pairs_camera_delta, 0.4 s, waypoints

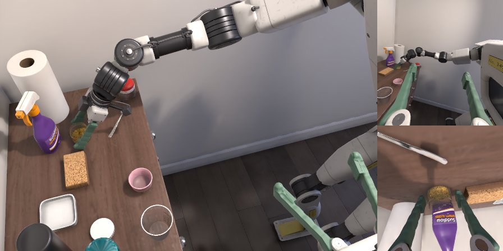R -349 24 1077, -55 61 57, 28 77 -57, 82. L 214 85 561, -33 -72 62, 93 -36 8, 124. Camera 905, 0 -60 -80

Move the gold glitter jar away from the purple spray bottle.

R: position x=+0 y=+0 z=+0 rotation rx=-0.3 ry=+0.2 rz=-0.1 grip=-27 | L: position x=+0 y=+0 z=+0
